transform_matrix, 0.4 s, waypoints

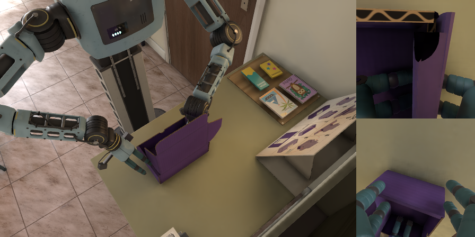R 386 -196 71, 24 31 -92, -94 -14 -30, 88, tips 19 -52 131, 19 52 131, -19 52 131, -19 -50 131. L 411 45 -13, 0 0 -100, 0 100 0, 3, tips 19 12 107, 19 -7 106, -19 -8 107, -19 11 107. Base. Camera 819 -288 938, -47 30 -83, 59 80 -5
right matrix: 0.224 -0.944 0.241 0.386 -0.940 -0.144 0.309 -0.196 -0.257 -0.296 -0.920 0.071; gripper: 0.088; thumb: 0.019 -0.052 0.131; index: 0.019 0.052 0.131; middle: -0.019 0.052 0.131; ring: -0.019 -0.050 0.131
left matrix: -1.000 0.000 0.004 0.411 0.000 1.000 0.003 0.045 -0.004 0.003 -1.000 -0.013; gripper: 0.003; thumb: 0.019 0.012 0.107; index: 0.019 -0.007 0.106; middle: -0.019 -0.008 0.107; ring: -0.019 0.011 0.107
base: 0.000 0.000 0.000

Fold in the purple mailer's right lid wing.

right matrix: 0.229 -0.943 0.240 0.387 -0.939 -0.149 0.308 -0.195 -0.255 -0.296 -0.921 0.066; gripper: 0.087; ring: -0.019 -0.051 0.132
left matrix: -1.000 -0.001 -0.001 0.411 -0.001 1.000 0.004 0.046 0.001 0.004 -1.000 -0.020; gripper: 0.000; thumb: 0.019 0.003 0.099; index: 0.019 0.007 0.094; middle: -0.019 0.007 0.095; ring: -0.019 -0.004 0.094
